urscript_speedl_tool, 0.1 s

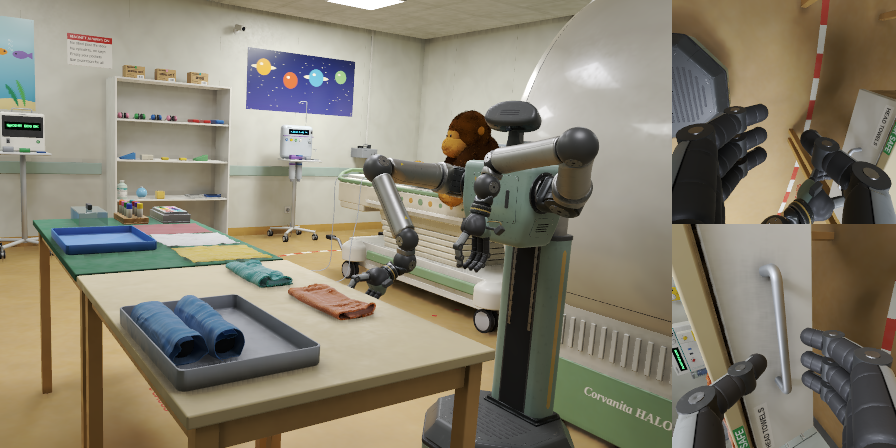R 73 501 1795, -75 45 -48, 39 89 24, 31, tips 0 -25 145, 23 24 147, 0 23 146, -23 24 147. L 401 347 1696, -21 97 -14, -82 -25 -52, 31, tips 0 25 145, 23 -23 147, 0 -24 147, -23 -23 146. Base. Camera 1233, 1 15 99, 100 -5 0

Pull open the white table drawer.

speedl(in_tool([0.001, -0.003, 0.083, 0.00, 0.00, 0.00]), a=5) # right
rq_move(192) # right
set_thumb([0.000, 0.000, 0.000]) # right
set_index([0.000, 0.000, 0.000]) # right
set_middle([0.000, 0.000, 0.000]) # right
set_ring([0.000, 0.000, 0.000]) # right
speedl(in_tool([0.000, 0.000, 0.000, 0.00, 0.00, 0.00]), a=5) # left
rq_move(193) # left
set_thumb([0.000, 0.000, 0.000]) # left
set_index([0.000, 0.000, 0.000]) # left
set_middle([0.000, 0.000, 0.000]) # left
set_ring([0.000, 0.000, 0.000]) # left
set_base([0.000, 0.000, 0.00])
